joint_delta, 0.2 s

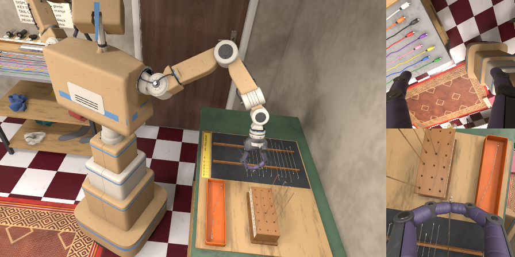R joints 138 39 97 97 17 27 -11, 19 -740 182, -36 -23 -90, -51 86 -1, 0, tips 0 -7 130, 0 5 130. L joints -21 131 19 104 -70 34 -145, 349 468 245, 0 0 -100, -1 -100 0, 126, tips 0 75 146, 0 -74 147. Torso joints 542. Base. Camera -744 -770 1030, 68 28 -68, 46 -88 9

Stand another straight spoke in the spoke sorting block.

R458461455511483486464501t500506496i500490494 B500500500
